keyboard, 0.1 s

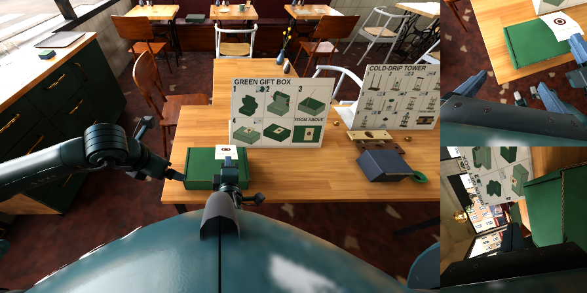R 26 460 325, 2 25 97, -1 97 -25, 0. L -161 423 273, 19 92 35, 87 1 -49, 108. Base. Head 0 50. Camera 618, 0 77 64, 100 0 0

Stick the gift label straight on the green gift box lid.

R> a2 f1 w1
